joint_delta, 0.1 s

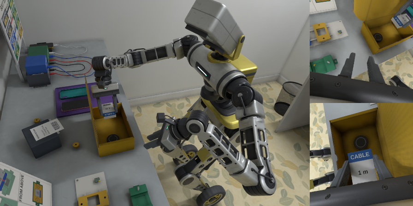R joints 69 22 -50 79 -99 93 -38, 526 -50 116, 2 47 -88, 100 -5 -1, 53. L joints 36 58 -15 129 -106 81 11, 439 210 171, 55 -43 -72, -62 -79 0, 30. Torso joints 285. Base. Camera 664 689 817, -33 -68 -66, -92 38 7

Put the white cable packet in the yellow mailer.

R503485494494491490509492 B500500500
